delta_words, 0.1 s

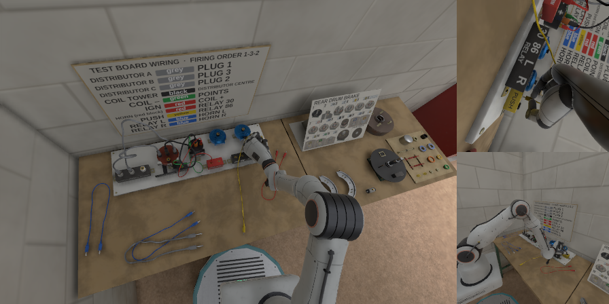R 258 911 543, 31 30 90, -94 -2 33, 0, tips 24 53 155, 26 78 157, 9 65 88, -15 61 79, -32 59 72. Base. Camera 989, 10 89 44, 99 -11 0

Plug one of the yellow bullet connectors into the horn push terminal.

R right 1 down 2 near 1t502515492i502485492m500500500r500500500l501500500 B500500500
